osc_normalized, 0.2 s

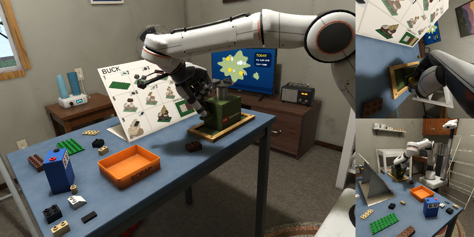R 605 90 98, -39 -30 -87, 61 -79 0, 16, tips 21 40 176, 21 94 178, 9 61 104, -14 57 93, -30 56 84. Base. Camera 57 679 398, 71 -60 -37, -67 -74 -9

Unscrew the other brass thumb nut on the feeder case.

[0.000, 0.000, 0.000, 0.000, 0.000, 0.000, 0.78, 0.000, 0.008, 0.000, 0.001, -0.007, 0.001, 0.000, 0.000, 0.000, 0.000, 0.000, 0.000, 0.000, 0.000, 0.000, 0.000, 0.000, 0.000]
